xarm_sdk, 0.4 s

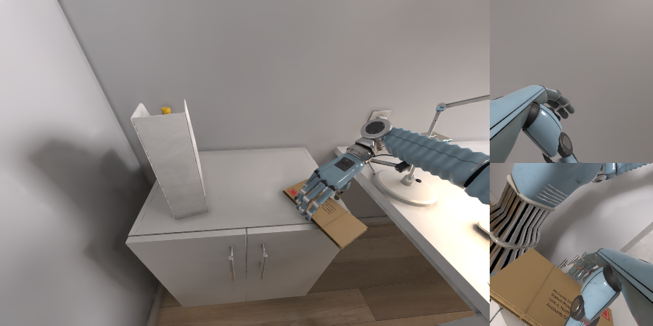R 500 -266 774, 0 0 -100, -42 91 0, 108, tips 17 24 127, 25 159 125, 7 159 125, -11 159 120, -29 157 102. L 594 79 1438, 39 -5 -92, -91 13 -39, 108, tips 16 -23 126, 25 -155 127, 6 -155 127, -11 -156 122, -28 -156 103. Camera 206 -7 1173, 79 -6 -61, -8 -100 0
right.set_servo_cartesian([500.4, -265.9, 774.4, 179.9, -0.2, -155.3])
right.set_gripper_position(850)
right.move_thumb(16.7, 23.8, 126.5)
right.move_index(25.2, 158.7, 125.5)
right.move_middle(6.8, 159.0, 125.0)
right.move_ring(-11.0, 159.3, 120.4)
right.move_little(-28.6, 156.9, 102.1)
left.set_servo_cartesian([594.0, 79.0, 1437.9, -156.8, 0.0, -98.0])
left.set_gripper_position(850)
left.move_thumb(16.1, -22.8, 126.3)
left.move_index(24.8, -155.2, 127.3)
left.move_middle(6.5, -155.1, 127.3)
left.move_ring(-11.3, -155.9, 122.4)
left.move_little(-27.9, -155.8, 103.1)

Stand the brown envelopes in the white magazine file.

right.set_servo_cartesian([499.5, -266.1, 798.1, 179.9, -0.2, -155.3])
right.move_thumb(16.7, 15.8, 122.5)
right.move_index(25.2, 163.7, 122.5)
right.move_middle(6.8, 163.0, 122.3)
right.move_ring(-11.0, 164.3, 117.4)
right.move_little(-28.2, 161.5, 96.9)
left.set_servo_cartesian([593.8, 79.0, 1438.0, -156.8, 0.0, -98.0])
